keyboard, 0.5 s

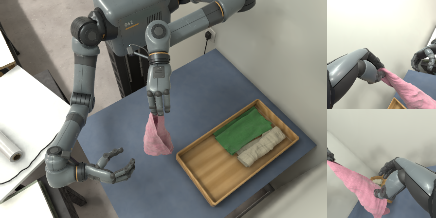R -144 830 289, 70 19 69, 71 0 -71, 43, tips 16 17 123, 26 76 125, 6 77 125, -15 77 121. L -28 663 382, 7 91 -42, 0 42 91, 0, tips 15 -45 121, 24 -54 124, 6 -56 124, -13 -51 121. Base. Camera 1938, -1 87 50, 100 1 0

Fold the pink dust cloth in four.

R> d5 f3 w7 i1 q4 l1 x6 thumb 0 3 0 index 0 -2 0 middle 0 -2 0 ring 0 -1 0 L> d1 r4 w16 i3 e16 j1
